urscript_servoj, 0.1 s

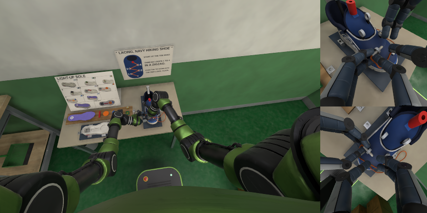R joints -18 16 71 31 -93 52, 549 -10 121, 29 7 -95, 76 -63 18, 13, tips 0 -15 145, 12 14 146, -12 15 147. L joints 0 12 54 62 -84 0, 557 36 90, 52 -62 -59, -77 -63 -2, 0, tips 0 5 145, 12 -7 148, -12 -2 146. Torso joints 834. Base. Head -8 60. Camera 100 -8 1003, 49 -7 -87, -14 -99 0
servoj([-0.3173, 0.2796, 1.2314, 0.5472, -1.6263, 0.9007]) # right
rq_move(229) # right
set_thumb([0.000, -0.015, 0.145]) # right
set_index([0.012, 0.014, 0.146]) # right
set_middle([-0.012, 0.015, 0.147]) # right
servoj([-0.0064, 0.2095, 0.9420, 1.0906, -1.4624, -0.0012]) # left
rq_move(255) # left
set_thumb([0.000, 0.005, 0.145]) # left
set_index([0.012, -0.007, 0.148]) # left
set_middle([-0.012, -0.002, 0.146]) # left
set_torso([0.834])
set_base([0.000, 0.000, 0.0000])
set_head([-0.1375, 1.0471])

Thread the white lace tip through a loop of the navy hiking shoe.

servoj([-0.3243, 0.3057, 1.1620, 0.5474, -1.5861, 0.8842]) # right
rq_move(230) # right
set_thumb([0.000, -0.016, 0.146]) # right
set_middle([-0.012, 0.015, 0.146]) # right
servoj([-0.0079, 0.2110, 0.9394, 1.0927, -1.4617, -0.0021]) # left
set_thumb([0.000, -0.008, 0.139]) # left
set_index([0.012, 0.007, 0.142]) # left
set_middle([-0.012, 0.007, 0.142]) # left
set_base([0.000, 0.000, 0.0001])
